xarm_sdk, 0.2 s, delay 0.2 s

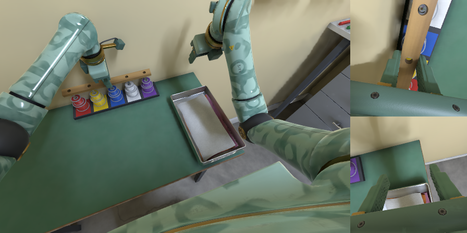R 563 -276 170, 50 -1 -87, -1 -100 0, 65. L 624 64 113, 20 0 -98, -98 0 -20, 25. Base. Head -20 57. Camera 146 -24 524, 51 -19 -84, -35 -94 0
right.set_servo_cartesian([562.5, -276.3, 170.0, 179.8, -30.1, -0.3])
right.set_gripper_position(500)
left.set_servo_cartesian([623.8, 63.9, 112.9, -168.4, -0.1, -89.7])
left.set_gripper_position(196)
base.move(0.0, 0.0, 0.0)
head.move(-20.2, 57.3)

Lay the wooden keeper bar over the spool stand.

right.set_servo_cartesian([562.4, -276.3, 170.1, 179.8, -30.1, -0.3])
left.set_servo_cartesian([625.3, 62.9, 107.0, -168.3, -0.2, -89.8])
left.set_gripper_position(0)
base.move(0.0, -0.2, 0.0)
head.move(-20.3, 57.3)
